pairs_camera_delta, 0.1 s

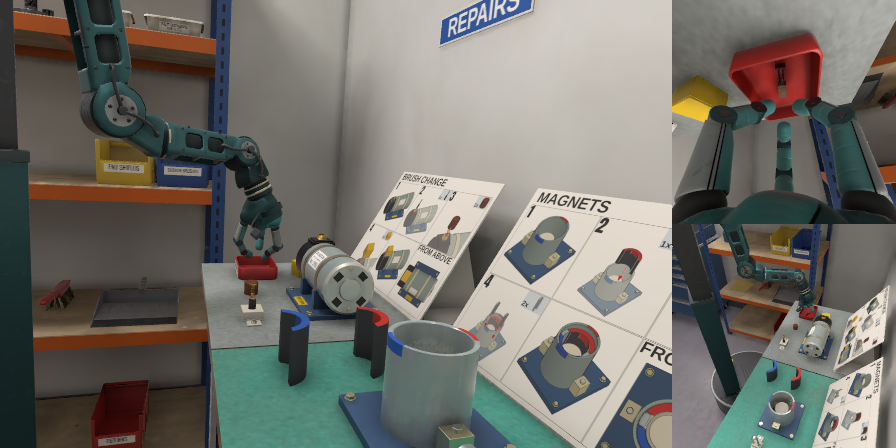R -187 64 1097, -18 80 58, -85 -42 33, 25, tips 0 -21 152, 18 10 152, -18 10 152. Base. Camera 296, 7 -99 -15

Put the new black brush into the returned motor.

position x=+4 y=-15 z=-14 rotation rx=-3.3 ry=-0.1 rz=-0.8 grip=+1 thumb thumb_x=+0 thumb_y=+0 thumb_z=+0 index index_x=+0 index_y=+0 index_z=+0 middle middle_x=+0 middle_y=+0 middle_z=+0 | base forward=+0 left=+0 turn_left=+0.0
